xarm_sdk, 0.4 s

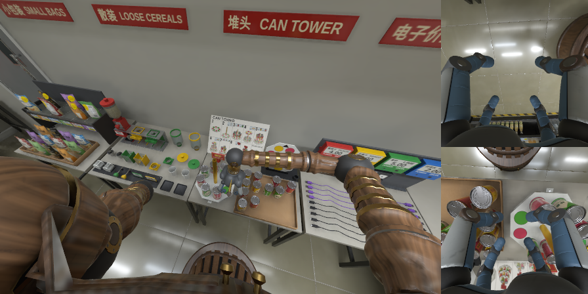R 493 46 137, 0 0 -100, 70 71 0, 71, tips 0 -45 179, 46 0 179, 0 45 179, -45 0 179. L 79 782 27, 0 0 -100, 64 -77 0, 120, tips 0 70 179, 69 0 179, 0 -69 179, -69 0 179. Base. Camera 110 20 934, 63 15 -76, 23 -97 0
right.set_servo_cartesian([492.7, 45.9, 137.4, 179.8, -0.1, 135.5])
right.set_gripper_position(310)
right.move_thumb(0.0, -45.4, 179.1)
right.move_index(46.0, 0.1, 178.7)
right.move_middle(0.2, 45.5, 178.7)
right.move_ring(-45.5, -0.2, 178.6)
left.set_servo_cartesian([79.3, 781.5, 27.0, 179.9, 0.2, 40.0])
left.set_gripper_position(522)
left.move_thumb(0.0, 70.2, 179.1)
left.move_index(69.4, 0.0, 179.0)
left.move_middle(0.0, -69.4, 179.0)
left.move_ring(-69.4, 0.0, 179.0)
base.move(0.0, 0.0, 0.0)

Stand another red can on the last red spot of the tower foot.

right.set_servo_cartesian([560.3, -29.6, 134.1, 180.2, 0.0, 135.3])
right.set_gripper_position(312)
right.move_thumb(0.0, -45.8, 179.1)
right.move_index(46.4, 0.2, 178.8)
right.move_middle(0.2, 45.8, 178.8)
right.move_ring(-45.4, -0.2, 178.4)
left.set_servo_cartesian([79.3, 781.9, 26.7, 179.9, 0.2, 40.0])
left.set_gripper_position(525)
left.move_thumb(0.0, 70.0, 179.1)
left.move_index(69.8, 0.0, 179.1)
left.move_middle(0.0, -69.8, 179.1)
left.move_ring(-69.8, 0.0, 179.1)
base.move(-0.1, 0.0, 0.0)
